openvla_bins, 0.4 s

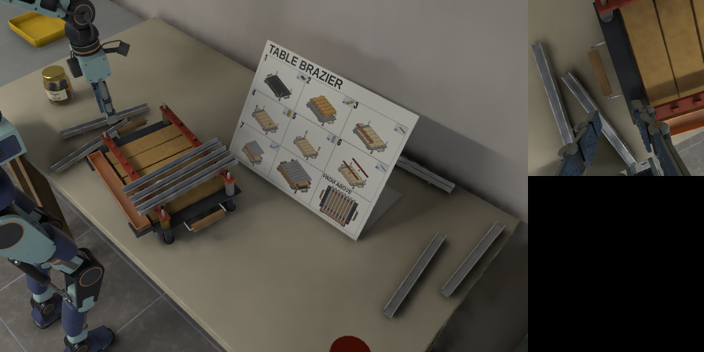R -404 -169 1285, 2 68 73, 53 61 -58, 45. Base. Camera 963, 1 -69 -72

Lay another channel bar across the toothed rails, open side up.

75 98 165 125 128 134 83 128 128 128
